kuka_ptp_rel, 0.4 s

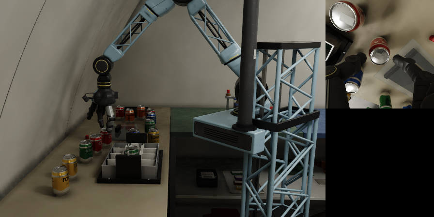R joints -38 31 7 106 -8 42 57, 537 430 956, 3 -1 -100, 99 -14 4, 55, tips 0 -40 176, 30 124 157, 0 38 178, -30 124 157. Torso joints 495. Base. Camera -754 1198 1362, 74 -64 -22, -65 -76 0

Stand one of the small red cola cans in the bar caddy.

PTP_REL {A1 -0.15, A2 0.77, A3 -0.16, A4 0.28, A5 -0.15, A6 -1.05, A7 0.18}
GRIP(27.8)
SET_thumb({thumb_x 0.0, thumb_y 13.7, thumb_z 0.0})
SET_middle({middle_x 0.0, middle_y -14.2, middle_z 0.0})
